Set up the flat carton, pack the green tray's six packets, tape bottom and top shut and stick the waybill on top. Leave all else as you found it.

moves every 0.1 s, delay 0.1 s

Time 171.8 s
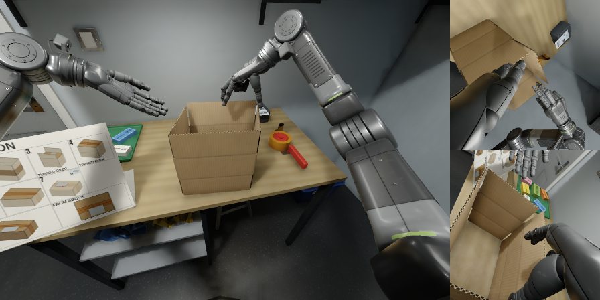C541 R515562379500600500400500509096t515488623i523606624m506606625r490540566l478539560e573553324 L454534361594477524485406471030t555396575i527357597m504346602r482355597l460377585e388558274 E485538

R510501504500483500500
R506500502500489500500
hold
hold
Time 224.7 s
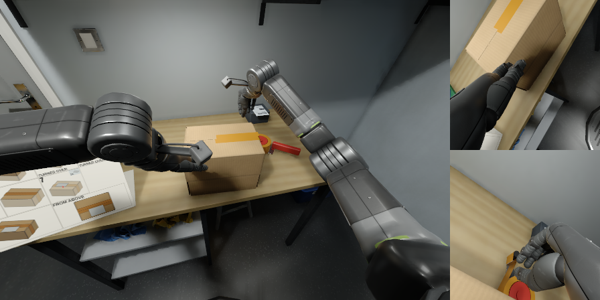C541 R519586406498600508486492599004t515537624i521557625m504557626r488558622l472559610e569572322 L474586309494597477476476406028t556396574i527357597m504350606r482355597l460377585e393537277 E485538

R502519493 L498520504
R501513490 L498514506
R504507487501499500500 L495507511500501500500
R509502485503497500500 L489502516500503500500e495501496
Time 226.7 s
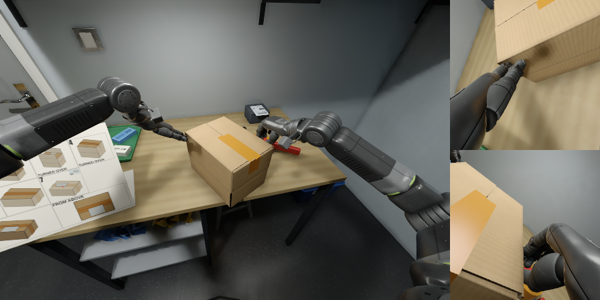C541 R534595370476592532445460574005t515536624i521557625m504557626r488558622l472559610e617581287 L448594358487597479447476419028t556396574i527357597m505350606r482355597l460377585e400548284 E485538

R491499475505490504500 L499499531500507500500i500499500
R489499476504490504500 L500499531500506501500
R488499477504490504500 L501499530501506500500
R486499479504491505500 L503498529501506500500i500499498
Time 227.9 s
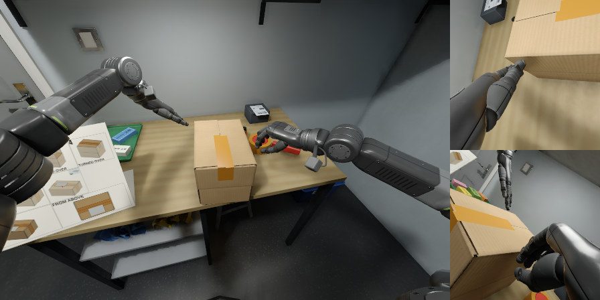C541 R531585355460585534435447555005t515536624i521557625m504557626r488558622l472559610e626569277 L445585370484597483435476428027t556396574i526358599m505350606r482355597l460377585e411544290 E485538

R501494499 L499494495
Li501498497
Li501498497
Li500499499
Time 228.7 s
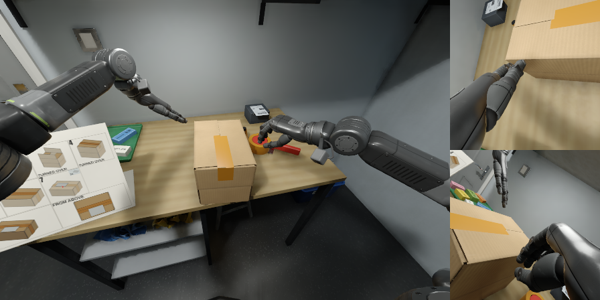C541 R532583355460585534435447555005t515536624i521557625m504557626r488558622l472559610e626568277 L445582368484597482435476428028t556396574i527357597m505350606r482355597l460377585e410543289 E485538

hold
hold
R496482503497506497500 L503481493500496500500
R493467510494513495500 L507466485500492500500
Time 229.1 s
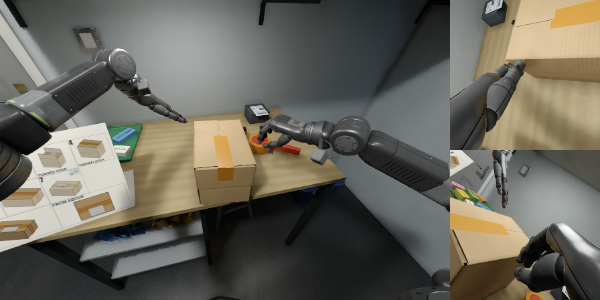C541 R531582355462586533435449557005t515536624i521557625m504557626r488558622l472559610e625569279 L445581367484597481436475427028t556396574i527356597m505350606r482355597l460377585e409542289 E485538

R486467526493518494500 L514467470501490500500
R480481541492518494500 L520484457500490500500
R474492552491517494500 L525495448500491500500e472492482
R473496557490516494500 L528498445499492500500
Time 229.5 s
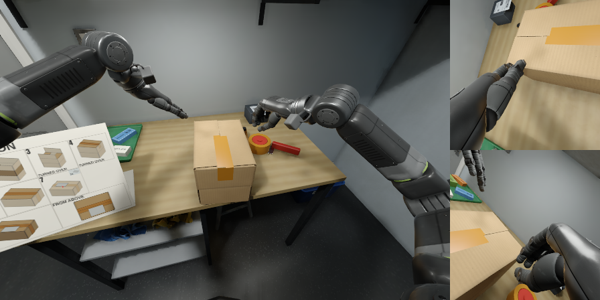C541 R525573370476592530448461576005t515536624i521557625m504557626r488558622l472559610e607577301 L453573353486597480447476419028t556396574i527356597m505350606r482355597l460377585e400538283 E485538

R473498558491516495500 L530499443499492500500
R474499557491517495500 L530500443499492499500e489491489
R474499558491517494500 L530498442500492499500e491488489
R474500557492516494500 L529499443500492500500e496486492
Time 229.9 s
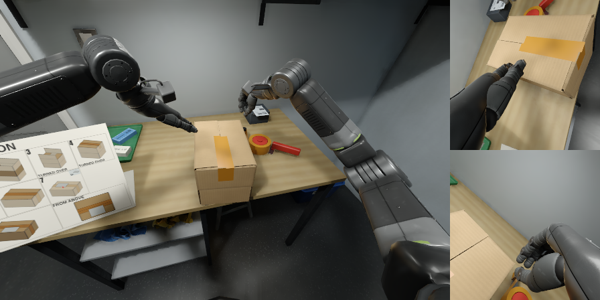C541 R516573390486597522462474589005t515536624i521557625m504557626r488558622l472559610e589575315 L464573334488597479455476414028t556396574i527356597m505350606r482355597l460377585e395535278 E485538

R475505553492516495500 L529499443499491500500
R479513546492516495500 L529500444499491500500
R487524530494513496500 L528501446499492499500
R494531514496510498500 L527506450499492500500
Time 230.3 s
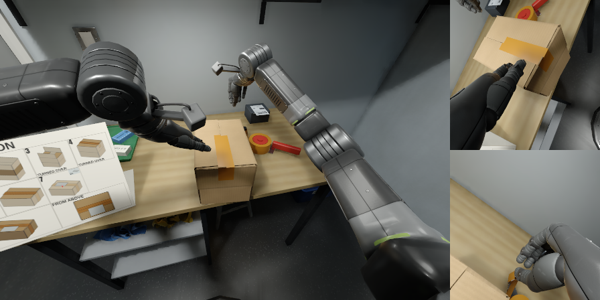C541 R508576410498599511482489598005t515536624i521557625m504557626r488558622l472559610e560563325 L477573309491597478466476409028t556396574i527356597m505350606r482355597l460377585e397528276 E485538

R500525504498506499500 L520521463499492500500
L513533477500492500500e509505509
R501502500 L505527489e505507506
L501512495e500503502
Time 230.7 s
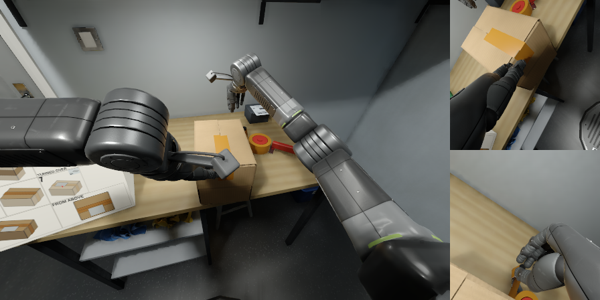C541 R507583411499600509487491599005t515536624i521557625m504557626r488558622l472559610e557565325 L482582299493597477475476406028t556396574i527356597m505350606r482355597l460377585e399527279 E485538

hold
hold
hold
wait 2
R501499500 L500499500
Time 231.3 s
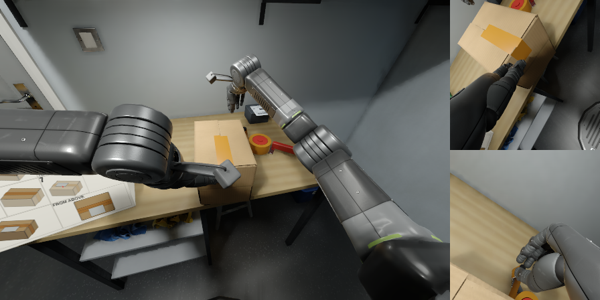C541 R507583411499600509487491599005t515536624i521557625m504557626r488558622l472559610e557565325 L482583298494597477475476406028t556396574i527356597m505350606r482355597l460377585e400528279 E485538

hold
hold
L500499499
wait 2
R500508497 L500508500
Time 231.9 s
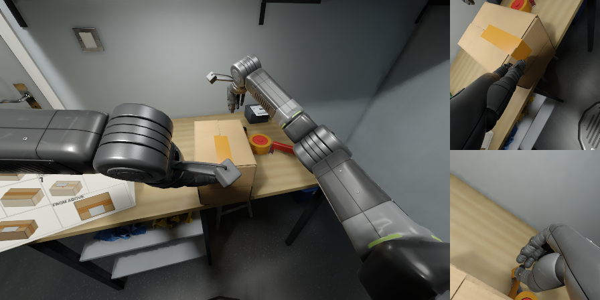C541 R508584412499600509487491599005t515536624i521557625m504557626r488558622l472559610e557565325 L483583299493597477475476406028t556396574i527356597m505350606r482355597l460377585e400528279 E485538

R501518496 L499517501
R501525495 L499524502
R501523495 L498523503
R501517492500501500500e509510497 L498518505
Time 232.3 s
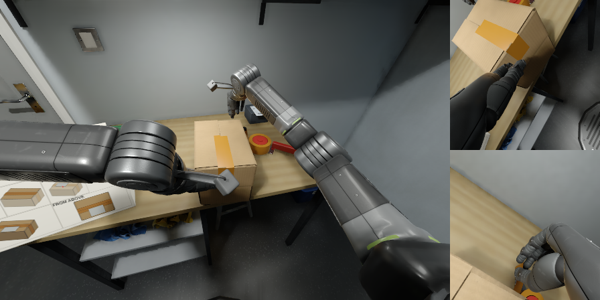C541 R508592410499600509487491599005t515536624i521557625m504557626r488558622l472559610e560571324 L482591300493597477475476406028t556396574i527356597m505350606r482355597l460377585e400533281 E485538

R502510490500500500500 L496511508500500500500
R508504488501498500500 L490504512500502500500
R515501488503495501500 L482501516500503500500
R522499490505493501500 L474499519500505500500
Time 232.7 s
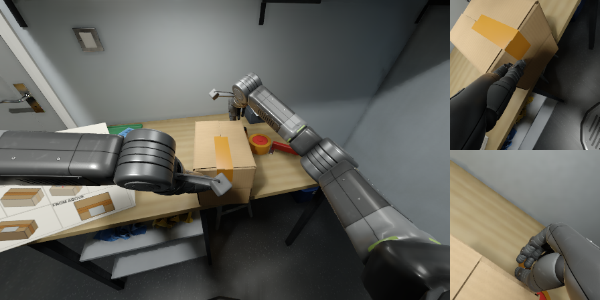C541 R511595407498599511485489598004t515538624i521557625m504557626r488558622l472559610e567574322 L479594305493597477473476407028t556396574i527356597m505350606r482357599l460377585e397536280 E485538

R525500491505491501500 L470499521500506500500
R527500489506490501500 L469499523500507500500
R526500487506490502500 L470499524500506500500e482505485
R525499485506490502500t500498501 L471499525501506500500m500496494e484505486
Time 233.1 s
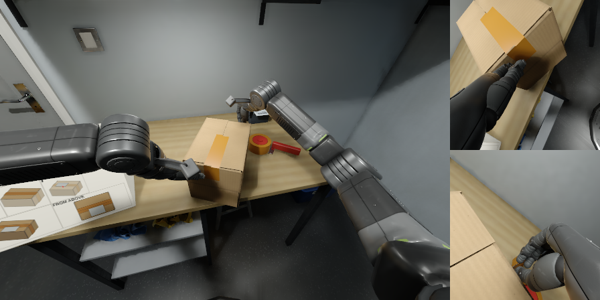C541 R521595403495598518473481594004t515537624i521557625m504557626r488558622l472559610e581578317 L467594314491597477465475410028t556396574i527356597m505350607r482355597l460377585e389539273 E485538

R523499484506490502500 L472498526501507500500m500495493e488505489
R521498483506490503500 L473498528500507500500m500495494
R520499481506490503500 L474499530500506500500
R518500479506490503500 L477500532500506500500m500497496
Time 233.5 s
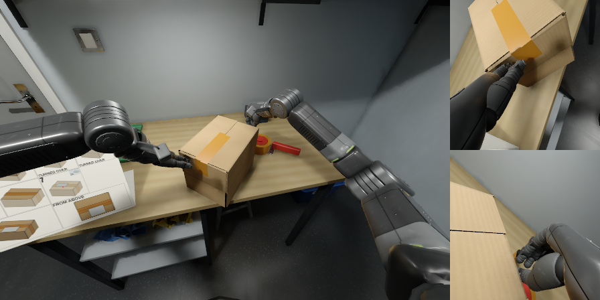C541 R529595397489596525461472588006t515536625i521557625m504557626r488558622l472559610e595581309 L456594325489597478457475413029t556396574i527356597m505348604r482355597l460377585e385542271 E485538

R516499478505490503500t500501500 L479499533501507500500m500500499
R513499477505490503500 L481499533501507500500
R512499476505490503500 L482499534501506500500m500500499
R509499474505490503500 L484499535500506500500m500500499e511503511
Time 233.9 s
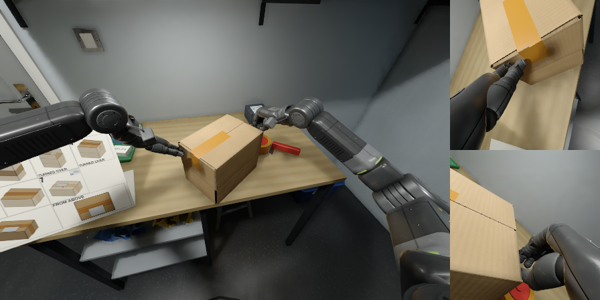C541 R535595389481593530451464579004t515537625i521557625m504557626r488558622l472559610e606582300 L448595339487597479450476417028t556396574i527356597m505351607r482355597l460377585e387545273 E485538

R507499474505490504500 L486499535500507500500m500496495e516502516
R504499474505490504500 L487499536501507500500e518503517
R502499474505490504500 L489499536501507500500
R499499475505490504500 L491498536501506500500
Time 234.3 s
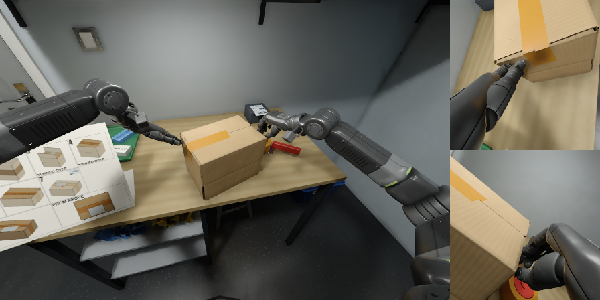C541 R537595379472590534443456570004t515537625i521556625m504557626r488558622l472559610e616579290 L443594354486597480442476422027t556396574i526357598m505350607r482355597l460377585e393546279 E485538

R498499474505490504500 L492499536500506500500
R496499475504490504500 L494499537501507500500i501499498
R496499477504491504500 L495499534501507500500i501499498
R500499483502493503500 L493499521
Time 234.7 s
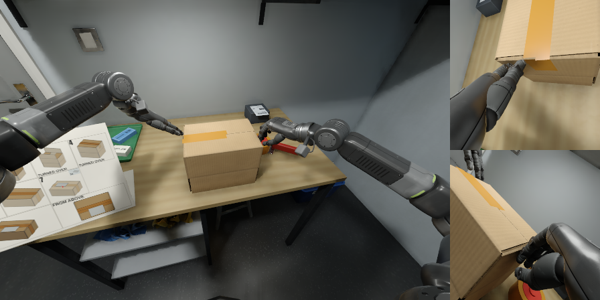C541 R536595371464587535438450560004t515537625i521556625m504557626r488558622l472559610e620576284 L441594367485597481436476427028t556396574i526357597m505350606r482355597l460377585e403548286 E485538

R506497490501495502500 L489497506501502501500i501500500
R509488495 L488488490
R509479498 L490478480i500500501
R507470499 L493470474e475484484
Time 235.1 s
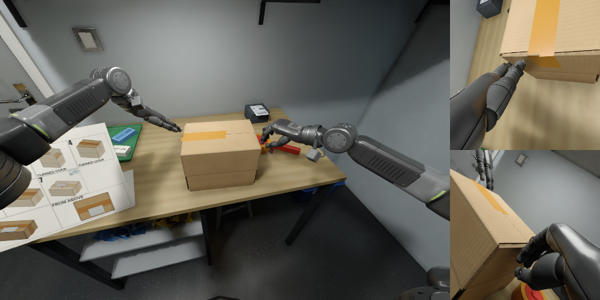C541 R538591367460585534436447555004t515537625i521557625m504557626r488558622l472559610e624572280 L437590367483597483434476429028t556396574i527356597m505350606r482355597l460377585e404546286 E485538

R506469500e502488501 L495469474e479482486
R504479499e502492500 L497479483
R502490499e501496500 L499490493
hold
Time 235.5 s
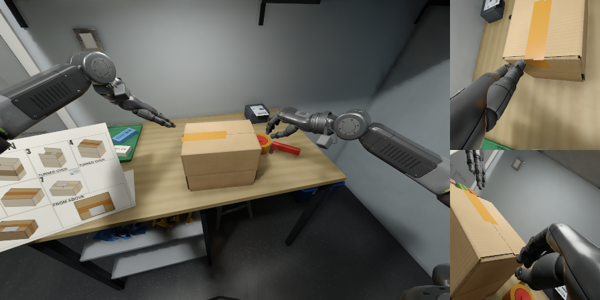C541 R540583368460585534436447555004t515537625i521557625m504557626r488558622l472559610e625569281 L436582361483597483434476429028t556396574i527356597m505350606r482355597l460377585e398542283 E485538

hold
hold
hold
L498499498
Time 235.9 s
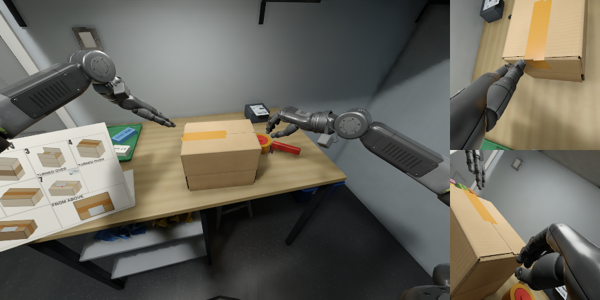C541 R540583368460585534436447555004t515537625i521557625m504557626r488558622l472559610e625568280 L436582360483597483434476429028t556396574i527356597m505350606r482355597l460377585e398542282 E485538

R498498498 L498499497
hold
hold
hold
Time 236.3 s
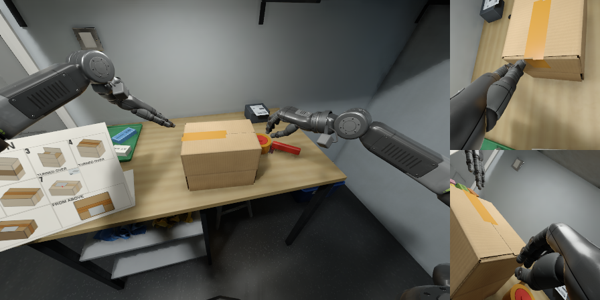C541 R540583368460585534436447556004t515537625i521557625m504557626r488558622l472559610e625568280 L436582360483597483434476429028t556396574i527356597m505350606r482355597l460377585e398542282 E485538

R504505507497507502500t500498500i500502500m500502500r500501500l500502500 L509504497505496497500
R508512515494513503500 L518509495511492494500
R511516519491516504500t500496500i500504500m500504500r500503500l500504500 L524512494514490492500
R511516520491517504500t500498500i500502500m500501500r500501500l500502500 L525512493515490491500
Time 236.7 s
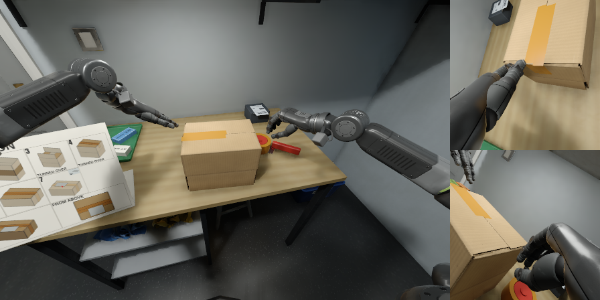C541 R543587372462586533446450567009t515535625i521559625m504559626r488559622l472561610e624570281 L442585360490599493440488421028t556396574i527356597m505350606r482355597l460377585e392545278 E485538

R512515520491517504500t500496500i500504500m500504500r500504500l501504500 L525512494514490491500e483507485
R512515520491517504500t500498500i500501500m500501500r500502500l501501500 L525513493514489491500e487508489
R513516520491517504500t500496500i500504500m500504500r500505500l500504500 L526512494514489491500e490510491
R513517520491517503500t500498500i500501500m500501500r500502500l500501500 L527514493515490491500e493514494
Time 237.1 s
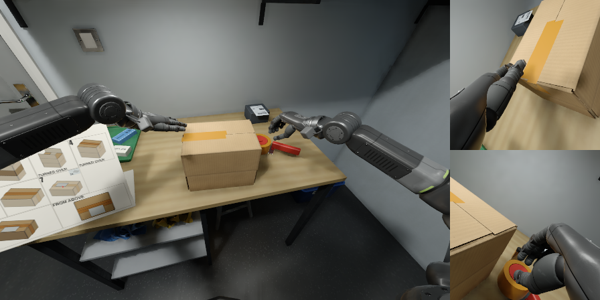C541 R548594381464588530466457584015t515532625i521562625m504562626r488563622l473565610e621574285 L453591358501599511452511413028t556396574i527356597m505350606r482355597l460377585e387548274 E485538

R512515520491517503500t500495500i500505500m500505500r500504500l500505500 L526513493515490491500
R511515520490517504500t501499500i500501500m500501500r500501500l500501500 L526514493514490491500
R512516521490517504500t501495500i500505500m500505500r500504500l500505500 L526514494514490491500
R512516520491517503500t500499500i500501500m500501500r500501500l500501500 L524511495513491492500
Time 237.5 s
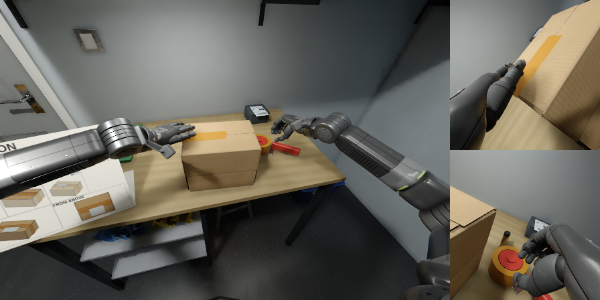C541 R553601389465590526488468594022t515528625i521565625m504565626r488566622l472568610e616579290 L463597357510594531466533412028t556396574i527356597m505350606r482355597l460377585e386558273 E485538

R512516520491517503500t500495500i500505500m500505500r500505500l500505500 L516507496509494494500
R512515520491517504500t500499499i500501500m500501499r500501500l500501500 L507501497505497497500
R512515520491517504500t500495500i500505500m500505500r500505500l500505499
R512515520491517503500t500499500i500501500m500501500r500501500l500501499
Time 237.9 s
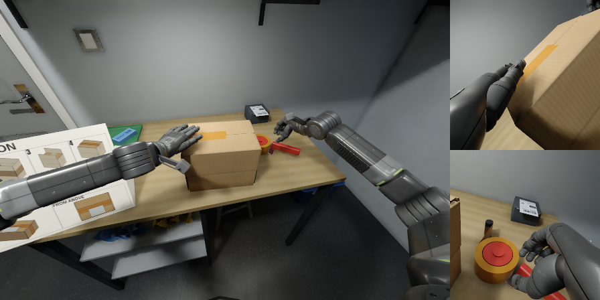C541 R557607397466591523509479597028t515525624i521569625m504569625r488569622l472571610e611583294 L468598356513591540473542413028t556396574i527356597m505350606r482355597l460377585e387564274 E485538

R512516520491517503500t500495500i500505500m500505500r500505500l500505500
R512515520491517504500t500498500i500502500m500502500r500502500l500502500
R512516520491516504500t500495500i500505500m500505500r500505500l500505500
R511515519492515503500t500496500 L499499499
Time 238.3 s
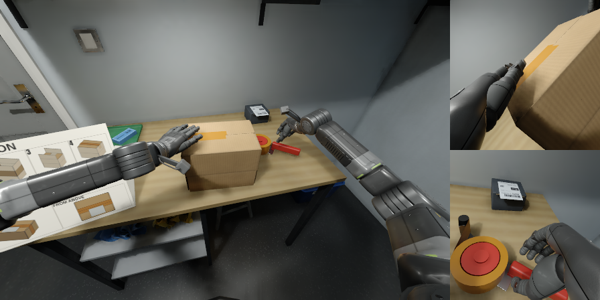C541 R563615406466592518535495594037t515521625i521573625m504573625r488574622l472576609e601586302 L468598356513591540473542413028t556396574i527356597m505350606r482355597l460377585e387565273 E485538

R507509512495510501500
R503502504498505500500
hold
hold
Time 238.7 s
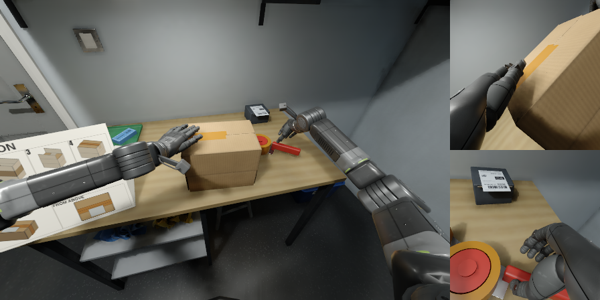C541 R565618409466593517543500590043t515518625i521576625m504576625r488576622l472578609e598586305 L468598356513591540473542413028t556396574i527356597m505350606r482355597l460377585e387565273 E485538

hold
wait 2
R499499500 L499500500
hold
hold
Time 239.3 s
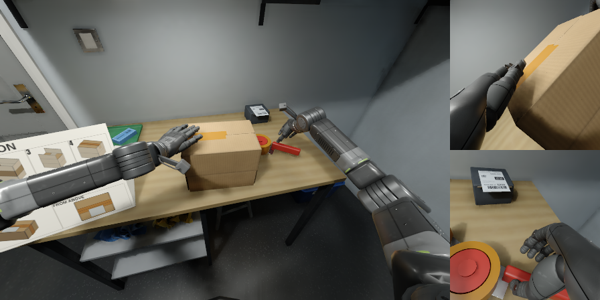C541 R565618409466593517543500590043t515518625i521576625m504576625r488576622l472578609e597586305 L468599357513591540473542413028t556396574i527356597m505350606r482355597l460377585e387565273 E485538

hold
R499510499 L500504499
R499523498500499500500 L500509499
R499530498 L500513499e501506501
R500526499 L499513499
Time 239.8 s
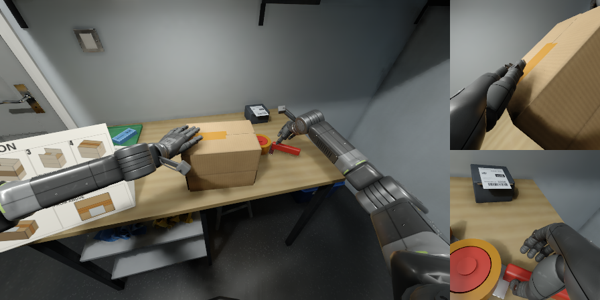C541 R565622409466593516543500590043t515518625i521576625m504576625r488576622l472578609e597588304 L468600357513591540473542413028t556396574i527356597m505350606r482355597l460377585e388566274 E485538

R499522499 L499513499
R499517499 L499513498m500498496
R499510499 L499510498m500499498
Li500499499m500504503
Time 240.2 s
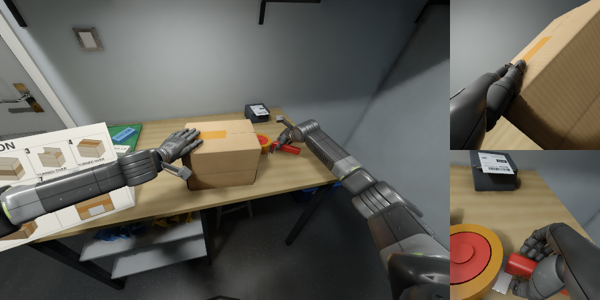C541 R565632409466593516542500591043t515518625i521576625m504576625r488576622l472578609e596591304 L468604357513590541473543414031t556396574i527355596m504346601r482354596l460377585e388569273 E485538

L499506499m500501500r501501502
Rt500504500i500497500m500497500r500496500l500496500 Lm500504503r501502502
Rt500506500i500495500m500495500r500494500l500494500 Lm500501500
Rt500506500m500495500l500494500 Lm500504503r500501500
